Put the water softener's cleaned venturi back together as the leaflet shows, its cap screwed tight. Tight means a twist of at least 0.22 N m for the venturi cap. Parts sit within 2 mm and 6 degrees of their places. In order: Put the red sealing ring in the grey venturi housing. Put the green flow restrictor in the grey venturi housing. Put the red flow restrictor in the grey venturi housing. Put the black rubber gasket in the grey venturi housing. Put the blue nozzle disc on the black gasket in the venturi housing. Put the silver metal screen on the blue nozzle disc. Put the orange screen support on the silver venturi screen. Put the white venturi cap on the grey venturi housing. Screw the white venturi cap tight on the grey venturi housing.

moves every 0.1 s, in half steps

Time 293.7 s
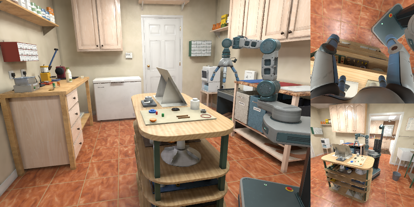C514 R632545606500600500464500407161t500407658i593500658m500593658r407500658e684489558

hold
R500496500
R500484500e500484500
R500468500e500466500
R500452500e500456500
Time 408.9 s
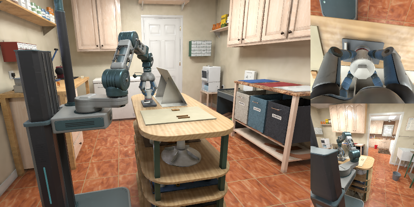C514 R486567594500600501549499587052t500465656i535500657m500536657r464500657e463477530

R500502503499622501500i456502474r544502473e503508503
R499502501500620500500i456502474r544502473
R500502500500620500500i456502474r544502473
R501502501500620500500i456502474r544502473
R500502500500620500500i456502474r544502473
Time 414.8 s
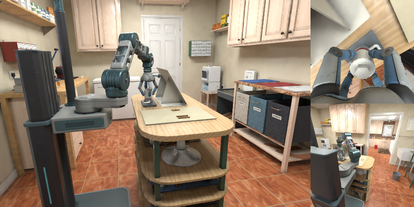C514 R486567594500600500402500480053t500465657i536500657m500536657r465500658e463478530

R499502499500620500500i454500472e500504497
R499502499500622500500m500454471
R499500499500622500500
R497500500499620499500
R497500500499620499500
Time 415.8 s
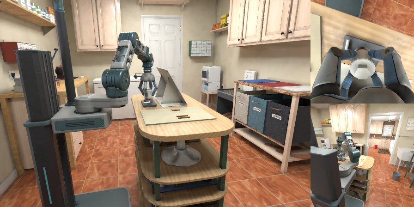C514 R486568594500600500542500591052t500465657i536500657m500536657r465500657e463478530

R499500501500620500500
R499500501500620500500
R500500503500620500500
R500502503500622500500e500504500
R500500503500622500500
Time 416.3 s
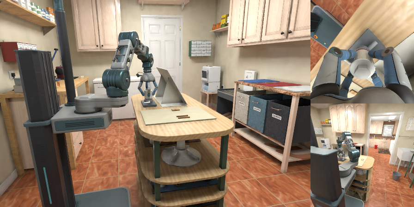C514 R486568594500600500600500504052t500465657i536500657m500536657r465500657e463477531

R500500503500620500500
R500502503500620500500
R500500503501622499500
R501500501500614500500
R501500501500572500500
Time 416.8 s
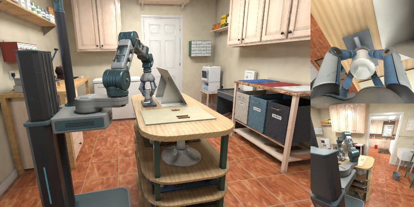C514 R486568594500600500551500414052t500465657i536500657m500536657r465500657e463476531

hold
hold
R501500501501500501500
hold
hold
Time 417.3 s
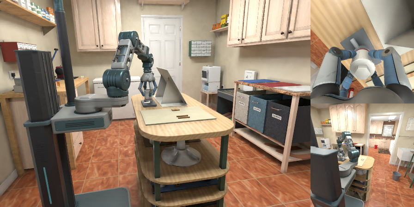C514 R486568594500600500540500408053t500465657i536500657m500536657r465500658e463476531

hold
Rt500516494i475500489m500474489r526500489
Rt500499500i499500500m500499500r499500500
Rt500498500i502500500m500502500r498500500
Rt500496500i504500500m500504500r496500500
Rt500495500i505500500m500505500r494500500
Ri505500500m500505500r494500500
Ri503500500m500503500r497500500
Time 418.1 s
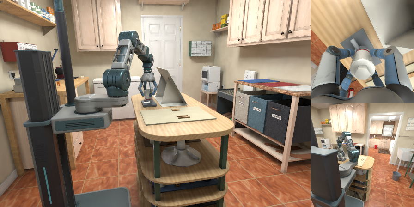C514 R486568594500600500540500408065t500458657i542500657m500542658r458500658e463476531

Ri501500500m500501500
R500500500500474500500
R500500500500428500500
R499500499500392500500e500508494
R499500499500380500500
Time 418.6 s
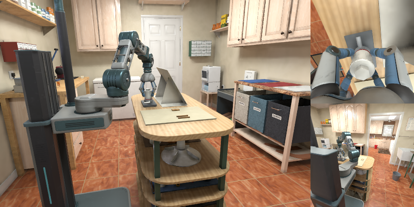C514 R486568594500600500576500435067t500458657i543500657m500543658r457500658e463477531

R499500499500378500500
R499500501500380500500
R499500501500380500500
R501498499500380500500
R501500499500378500500
